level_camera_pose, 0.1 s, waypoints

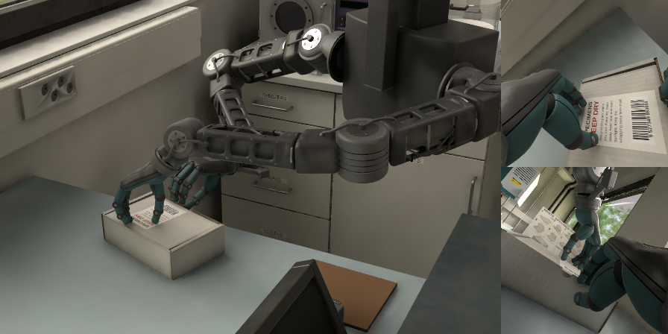R -157 794 1469, -55 67 -50, -49 -74 -46, 17, tips 15 30 124, 21 59 125, 5 66 127, -12 63 121. L -239 774 1367, -4 100 -8, 97 2 -25, 44, tips 15 -19 125, 18 -83 126, 4 -72 125, -12 -73 122. Base. Camera 859, 0 43 90, 100 1 0
R461699617445567450451426454017t500500500i500500500m500500500r500500500 L440693592496600492597502475044t500500500i500500500m500500500r500500500 B500500500

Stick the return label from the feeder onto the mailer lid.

R461702617447570452449428453013t500500501i501523503m499471483 L447695599499600493597499474030t500499500i505510500m500499500
